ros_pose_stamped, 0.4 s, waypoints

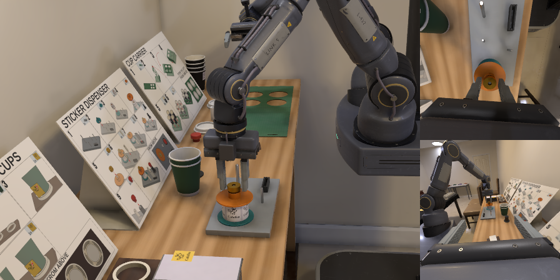R 450 -115 1075, -2 99 -15, 100 2 -3, 110. L 413 481 899, 0 0 -100, -100 9 0, 38. Base. Camera 237 1505 1444, 19 -90 -39, -98 -18 -7
right_pose: {position: {x: 0.4495, y: -0.1150, z: 1.0745}, orientation: {x: -0.539, y: -0.535, z: -0.447, w: 0.473}}
right_gripper: {position: 0.1100}
left_pose: {position: {x: 0.4128, y: 0.4809, z: 0.8991}, orientation: {x: 0.675, y: -0.738, z: 0.001, w: 0.001}}
left_gripper: {position: 0.0376}
base: {forward: 0.0000, left: 0.0000, turn_left: 0.000}

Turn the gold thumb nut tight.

right_pose: {position: {x: 0.4497, y: -0.1151, z: 1.0743}, orientation: {x: -0.539, y: -0.535, z: -0.448, w: 0.473}}
left_pose: {position: {x: 0.4135, y: 0.4812, z: 0.8996}, orientation: {x: 0.921, y: -0.390, z: 0.001, w: 0.001}}
